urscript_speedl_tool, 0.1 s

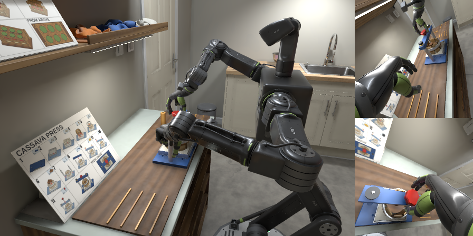R -2 470 1123, 0 100 0, -80 0 60, 57, tips 15 10 124, 24 82 125, 6 82 125, -10 40 61, -22 39 55. L -19 461 775, -9 97 24, 33 26 -91, 41, tips 15 -19 124, 24 -74 126, 6 -75 126, -10 -40 66, -22 -39 60. Base. Camera 699, 0 40 91, 100 0 0

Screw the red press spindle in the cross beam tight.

speedl(in_tool([-0.001, -0.007, 0.001, 0.01, -0.02, -2.13]), a=5) # right
rq_move(107) # right
set_thumb([0.000, 0.000, 0.000]) # right
set_index([0.000, 0.000, 0.000]) # right
set_middle([0.000, 0.000, 0.000]) # right
set_ring([0.001, -0.002, 0.012]) # right
set_little([0.000, 0.000, 0.000]) # right
speedl(in_tool([0.005, -0.002, -0.002, 0.00, 0.00, 0.00]), a=5) # left
rq_move(148) # left
set_thumb([0.000, 0.000, 0.000]) # left
set_index([0.000, 0.000, 0.000]) # left
set_middle([0.000, 0.000, 0.000]) # left
set_ring([0.000, 0.000, 0.000]) # left
set_little([0.000, 0.000, 0.000]) # left
set_base([0.000, 0.000, 0.00])
